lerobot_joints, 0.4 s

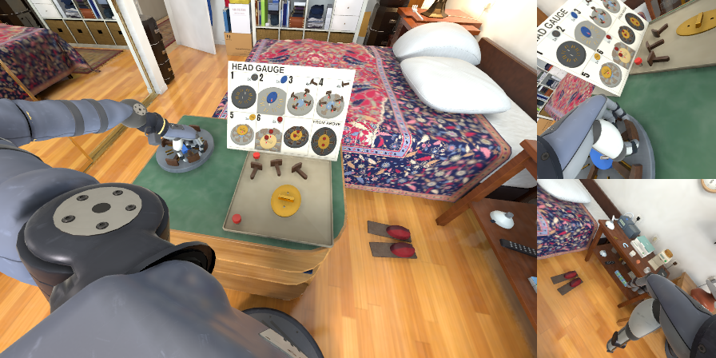R joints 113 43 -93 108 -107 103 -83, 539 -212 294, -1 0 -100, 80 -60 0, 96, tips 15 -12 123, 21 106 124, 4 106 125, -13 107 122, -28 104 102. L joints 68 110 -95 97 126 -35 -51, 345 589 48, 0 0 -100, -96 27 0, 24, tips 16 -20 124, 16 -72 125, 7 -45 63, -10 -43 56, -22 -42 51. Torso joints 597. Base. Camera 109 49 553, 49 41 -77, 64 -77 0
{"right_j1.pos": 113.3, "right_j2.pos": 42.6, "right_j3.pos": -93.3, "right_j4.pos": 108.0, "right_j5.pos": -106.6, "right_j6.pos": 103.2, "right_j7.pos": -83.5, "right_grip.pos": 100, "right_thumb_x.pos": 14.9, "right_thumb_y.pos": -12.0, "right_thumb_z.pos": 123.1, "right_index_x.pos": 21.1, "right_index_y.pos": 105.7, "right_index_z.pos": 124.2, "right_middle_x.pos": 3.9, "right_middle_y.pos": 106.3, "right_middle_z.pos": 125.3, "right_ring_x.pos": -12.5, "right_ring_y.pos": 106.7, "right_ring_z.pos": 121.6, "right_little_x.pos": -28.2, "right_little_y.pos": 104.4, "right_little_z.pos": 102.2, "left_j1.pos": 68.3, "left_j2.pos": 109.7, "left_j3.pos": -95.3, "left_j4.pos": 96.8, "left_j5.pos": 125.9, "left_j6.pos": -34.7, "left_j7.pos": -51.2, "left_grip.pos": 25, "left_thumb_x.pos": 16.0, "left_thumb_y.pos": -19.5, "left_thumb_z.pos": 124.1, "left_index_x.pos": 15.6, "left_index_y.pos": -71.6, "left_index_z.pos": 125.5, "left_middle_x.pos": 6.6, "left_middle_y.pos": -45.1, "left_middle_z.pos": 62.8, "left_ring_x.pos": -10.1, "left_ring_y.pos": -43.3, "left_ring_z.pos": 55.5, "left_little_x.pos": -21.9, "left_little_y.pos": -41.7, "left_little_z.pos": 50.9, "t1.pos": 596.7, "forward.pos": 0.0, "left.pos": 0.0, "turn_left.pos": 0.0}

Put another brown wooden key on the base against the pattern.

{"right_j1.pos": 113.3, "right_j2.pos": 42.6, "right_j3.pos": -93.3, "right_j4.pos": 108.0, "right_j5.pos": -106.6, "right_j6.pos": 103.2, "right_j7.pos": -83.5, "right_grip.pos": 100, "right_thumb_x.pos": 14.9, "right_thumb_y.pos": -12.0, "right_thumb_z.pos": 123.1, "right_index_x.pos": 21.1, "right_index_y.pos": 105.6, "right_index_z.pos": 124.2, "right_middle_x.pos": 3.9, "right_middle_y.pos": 106.3, "right_middle_z.pos": 125.3, "right_ring_x.pos": -12.6, "right_ring_y.pos": 106.7, "right_ring_z.pos": 121.6, "right_little_x.pos": -28.2, "right_little_y.pos": 104.3, "right_little_z.pos": 102.2, "left_j1.pos": 69.1, "left_j2.pos": 108.7, "left_j3.pos": -96.3, "left_j4.pos": 94.6, "left_j5.pos": 127.3, "left_j6.pos": -35.1, "left_j7.pos": -53.2, "left_grip.pos": 9, "left_thumb_x.pos": 16.9, "left_thumb_y.pos": -30.6, "left_thumb_z.pos": 122.1, "left_index_x.pos": 16.8, "left_index_y.pos": -59.8, "left_index_z.pos": 123.3, "left_middle_x.pos": 6.7, "left_middle_y.pos": -44.4, "left_middle_z.pos": 62.8, "left_ring_x.pos": -10.2, "left_ring_y.pos": -43.6, "left_ring_z.pos": 55.3, "left_little_x.pos": -21.2, "left_little_y.pos": -40.9, "left_little_z.pos": 51.6, "t1.pos": 596.8, "forward.pos": 0.0, "left.pos": 0.0, "turn_left.pos": 0.0}
